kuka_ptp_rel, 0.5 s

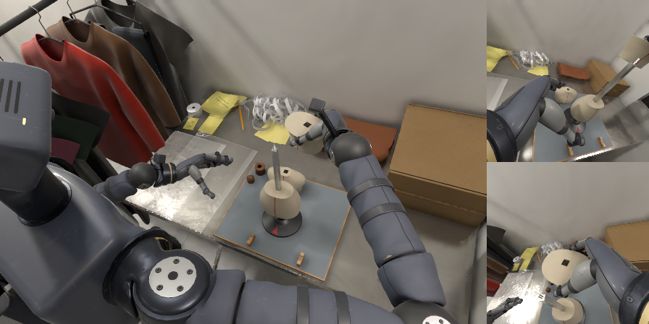R joints 74 66 -74 113 80 -35 70, 557 -154 413, 3 77 -64, 100 -5 -1, 80, tips 14 -4 125, 21 93 126, 4 90 126, -13 88 121, -27 83 111. L joints -10 30 -28 134 8 -43 85, 411 43 250, 24 -83 -50, -96 -28 -1, 96, tips 15 20 119, 21 -112 121, 4 -114 121, -13 -114 117, -28 -112 97. Torso joints 793. Base. Camera 44 -444 1005, 45 47 -76, 59 -79 -14

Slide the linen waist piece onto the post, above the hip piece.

R: PTP_REL {A1 3.62, A2 -2.88, A3 2.62, A4 0.72, A5 21.60, A6 -6.32, A7 -21.27}
R: GRIP(64.9)
L: PTP_REL {A1 0.11, A2 0.15, A3 -0.30, A4 -0.15, A5 -0.35, A6 0.15, A7 0.39}
SET_torso({t1 1.0})
